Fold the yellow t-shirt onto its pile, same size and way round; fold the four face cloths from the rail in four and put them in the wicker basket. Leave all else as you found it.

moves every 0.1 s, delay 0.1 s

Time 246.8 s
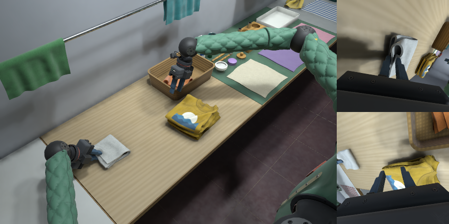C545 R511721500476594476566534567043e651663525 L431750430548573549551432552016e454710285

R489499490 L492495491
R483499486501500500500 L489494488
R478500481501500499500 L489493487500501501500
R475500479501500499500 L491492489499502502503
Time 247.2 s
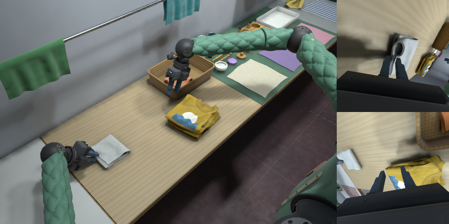C545 R506721496476594476566534567043e646664524 L428749426548573549551432552016e454709283

R474501478e462502493 L493491490498502502500
R475502480501500500500e463502492 L496491492497502503500
R475503479501500500500e462503491 L498491493497503504500
R475505479501500499500e462506490 L498491494497503504504
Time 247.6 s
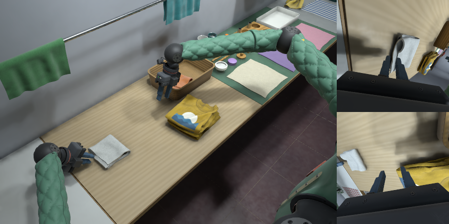C545 R495721488478595477566532568043e633663522 L424747422547575546554434552016e454707282

R474505479501500499500e462506489 L498491494497503503500
R474506479e462505488 L499490494497503503500
R475507479501500500500 L499489495497504504500
R476508480501500500500 L500489495497504504504
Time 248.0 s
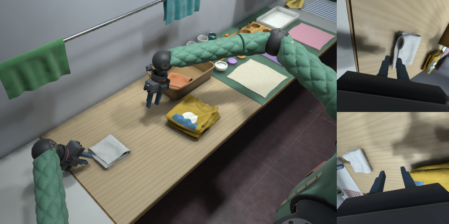C545 R484725479479595478567530568043e620663518 L423744420545579541559439553020e452704282

R476509479501500499500 L501488496497504504500
R476509479501500499500 L500487496497504504500
R478509480e467508484 L500487496496505505500
R479510481501500500500e469506484 L501487495495507507503
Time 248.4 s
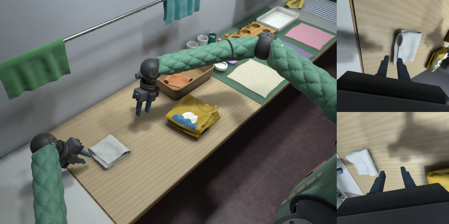C545 R473729470481596480567528569043e607665513 L422739418543583535566445551024e451701283

R480509482502500500500 L501486495495509509500e495490514
R482510483 L500487495495511510500
R482510483501500499500 L499483495496512511500
R484513484501500499500 L500485495495511511504
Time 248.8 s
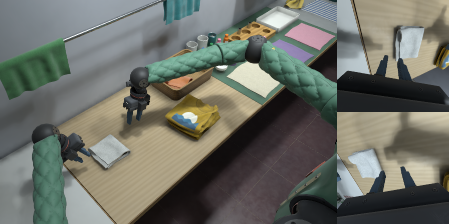C545 R464733463481596481567527569043e597666507 L422735416536590524578457546027e450695285

R483513485 L499484495495511511500
R484513485501500500500 L500482495495512511500
R486514485501500499500 L500481495495512511500
R487514486 L500481496495511511503
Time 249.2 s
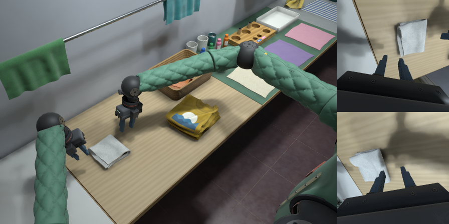C545 R457740456483597482568525569043e588670501 L421729414525596513590472534031e448691287

R488512488501500500500e479509483 L501483497496510510500
R490511490501500500500 L501484497496509508500
R494507492501500500500 L501487498497506506500
R498504496 L501492499498504504500
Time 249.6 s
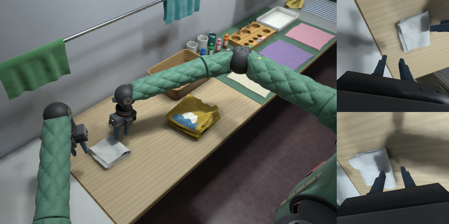C545 R451745451484597483568523570043e581672496 L421722412512599504597487521034e447686289

R499500498
hold
R501499500
hold
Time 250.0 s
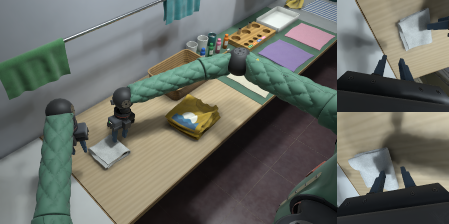C545 R450747450484597484568523570043e579673495 L421721412509600502598491518034e447684290

hold
hold
R503498500
R503498501
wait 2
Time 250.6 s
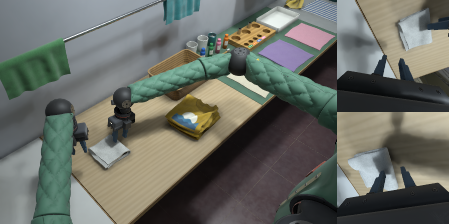C545 R450747450484597484568523570043e580673495 L421721412509600502598491518034e447684290

hold
R501499500
R501501500
R501503499
R502504498
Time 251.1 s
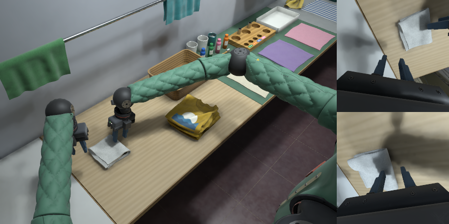C545 R450748450484597484568523570043e580673495 L421721412509600502598491518034e447684290

R501504498501500499500
R501504499
R501505499
R502505499
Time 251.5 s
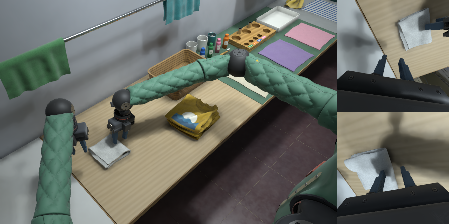C545 R450750449485598485568521570043e579674494 L420721412509600502598491518034e447684290

R501505499
R501504499
R501503499
R501502499
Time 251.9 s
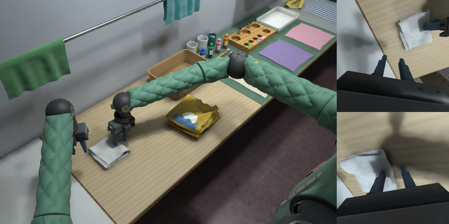C545 R450753449485598485568522570043e579676494 L421721412509600502598491518034e447684290

hold
R501500500500500500496
R500499499499500501500
R499500498498501502491
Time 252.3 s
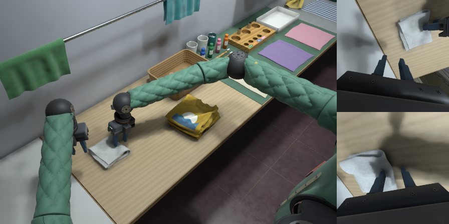C545 R450753449485598484568522570039e579676494 L421721412509600502598491518034e447684290

R500500498498501502500
R500500499498500502496
R499499498497500503500
R499500498497500503495
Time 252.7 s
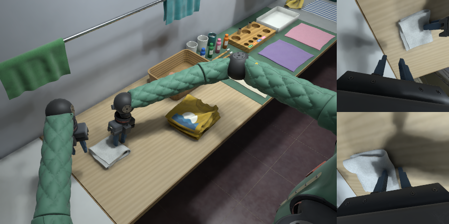C545 R449753448482597481568526569030e580678494 L421721412509600502598491518034e447685290

R499500498496500504500
R500500498496500504496
R500500497495500505500e503512500
R500499497495500506492
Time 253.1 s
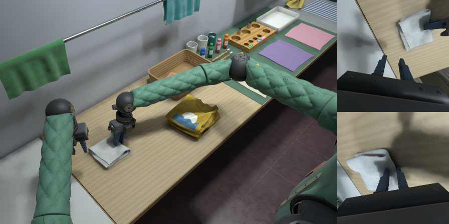C545 R448753447476594476566534567021e582681496 L421721412509600502598491518034e447685290

R499499498495500506500
R499499498495500504496
R499499497
R500499497499500501494
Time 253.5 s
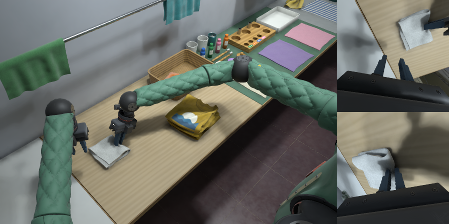C545 R448753447470590469563543564012e585684498 L421721412509600502598491518034e447685290

R500499498500500501494
R501501500
R502501500
hold
